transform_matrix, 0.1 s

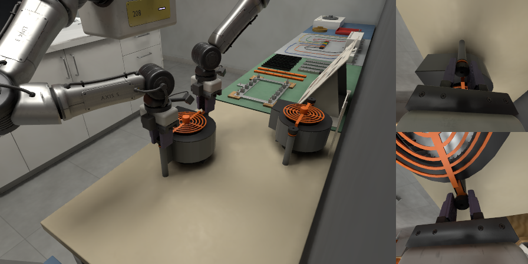R 311 -256 133, 0 0 -100, 99 -11 0, 26. L 315 -20 134, 0 0 -100, 97 -24 0, 27. Base. Camera 711 -693 535, -45 71 -54, 85 53 -1
right matrix: 0.111 0.994 0.000 0.311 0.994 -0.111 0.003 -0.256 0.003 -0.001 -1.000 0.133; gripper: 0.026
left matrix: 0.243 0.970 0.000 0.315 0.970 -0.243 0.001 -0.020 0.001 0.000 -1.000 0.134; gripper: 0.027
base: 0.000 0.000 0.000

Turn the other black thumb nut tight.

right matrix: 0.193 0.981 0.000 0.312 0.981 -0.193 0.003 -0.257 0.003 -0.001 -1.000 0.134; gripper: 0.041
left matrix: 0.236 0.972 0.000 0.315 0.972 -0.236 0.001 -0.021 0.001 0.000 -1.000 0.135; gripper: 0.042
